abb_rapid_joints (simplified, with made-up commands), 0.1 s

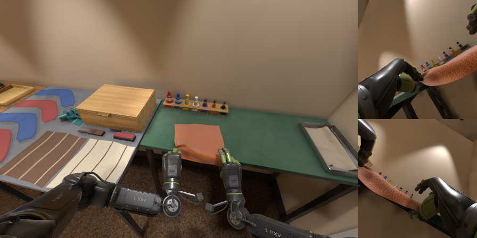R joints 31 37 -88 91 -88 -72 131, 493 -108 5, 93 20 -30, 29 7 95, 58, tips 15 10 124, 24 83 125, 6 83 125, -10 40 66, -22 39 60. L joints 39 27 -97 99 -60 -96 107, 480 90 10, 87 13 -48, -47 -7 -88, 0, tips 16 -38 126, 24 -51 126, 7 -50 127, -10 -43 56, -22 -42 50. Torso joints 391. Base. Head 10 42. Camera 104 14 566, 73 13 -67, 18 -98 0
T_ROB_R: MoveAbsJ [31.0,37.0,-87.9,90.9,-88.1,-71.8,130.8], v10, fine, tool0;
T_ROB_R: g_MoveTo 58.2;
T_ROB_R: Set_thumb [15.0,9.9,124.2];
T_ROB_R: Set_index [24.0,83.1,125.1];
T_ROB_R: Set_middle [6.2,83.0,125.0];
T_ROB_R: Set_ring [-10.0,40.3,65.8];
T_ROB_R: Set_little [-21.6,39.0,59.8];
T_ROB_L: MoveAbsJ [38.7,26.6,-97.4,99.0,-59.9,-95.6,107.4], v10, fine, tool0;
T_ROB_L: g_MoveTo 0.0;
T_ROB_L: Set_thumb [15.6,-38.2,125.5];
T_ROB_L: Set_index [24.4,-50.7,125.7];
T_ROB_L: Set_middle [7.0,-49.6,126.8];
T_ROB_L: Set_ring [-10.1,-42.7,55.6];
T_ROB_L: Set_little [-22.0,-41.8,50.5];
Set_torso [390.8];
Set_base [0.0,0.0,0.0];
Set_head [10.1,42.1];

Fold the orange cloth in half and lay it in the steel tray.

T_ROB_R: MoveAbsJ [30.5,37.9,-87.8,92.9,-88.1,-72.1,129.7], v80, fine, tool0;
T_ROB_R: g_MoveTo 58.3;
T_ROB_R: Set_thumb [15.1,9.9,124.2];
T_ROB_R: Set_index [23.9,83.3,125.1];
T_ROB_R: Set_middle [6.2,83.2,125.0];
T_ROB_R: Set_little [-21.4,39.0,59.9];
T_ROB_L: Set_thumb [15.7,-54.2,120.0];
T_ROB_L: Set_index [22.0,-43.6,122.8];
T_ROB_L: Set_middle [5.6,-41.2,122.4];
T_ROB_L: Set_ring [-10.3,-42.9,55.4];
T_ROB_L: Set_little [-21.5,-41.8,50.4];
Set_base [-0.2,-0.1,0.0];
Set_head [10.2,42.1];
